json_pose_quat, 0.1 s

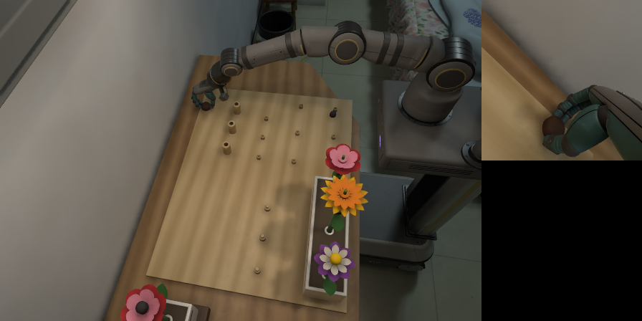R 730 19 24, 0 0 -100, 100 -5 0, 26, tips 13 19 104, 20 58 106, 6 58 106. Base. Camera 415 735 878, 16 -51 -85, -98 -18 -7
{"arm": {"position": [0.730, 0.019, 0.024], "rotation": [0.001, 0.725, 0.688, -0.002], "gripper": 0.026, "thumb": [0.013, 0.019, 0.104], "index": [0.020, 0.058, 0.106], "middle": [0.006, 0.058, 0.106]}, "base": [0.000, 0.000, 0.000]}

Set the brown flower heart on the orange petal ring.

{"arm": {"position": [0.730, 0.018, 0.038], "gripper": 0.011, "thumb": [0.014, 0.027, 0.103], "index": [0.019, 0.054, 0.105], "middle": [0.005, 0.053, 0.105]}}
